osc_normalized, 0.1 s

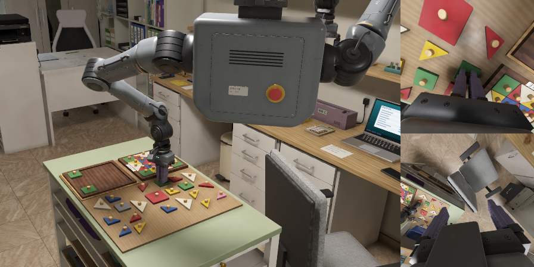R 496 -219 531, 0 0 -100, 0 -100 0, 94. L 323 356 31, 0 1 -100, 42 91 1, 11. Base. Camera -1138 -34 866, 91 15 -39, 17 -99 2

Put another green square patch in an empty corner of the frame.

[0.000, 0.000, 0.000, 0.000, 0.000, 0.000, -1.00, 0.000, 0.000, 0.034, 0.000, 0.000, 0.000, 0.99, 0.000, 0.000, 0.000]
